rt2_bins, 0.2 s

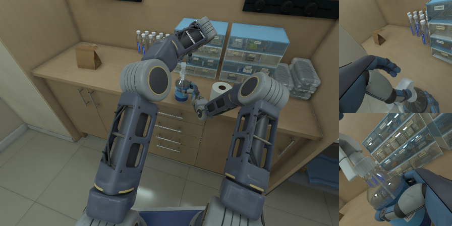R 868 -90 90, 55 83 0, 83 -55 0, 70, tips 12 -2 105, 18 80 106, 4 81 106, -10 80 102. L 870 -88 245, 32 -20 -93, -52 -85 0, 40, tips 13 -13 105, 20 -66 105, 6 -66 105, -8 -34 56. Camera 143 -2 633, 69 -2 -72, -2 -100 0

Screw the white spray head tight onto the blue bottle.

0 128 128 128 128 128 128 82 128 128 128 128 128 128 128 128 128 128 128 128 127 127 125 121 116 177 126 128 128 128 128 128 128 128 128 128 128 128 128
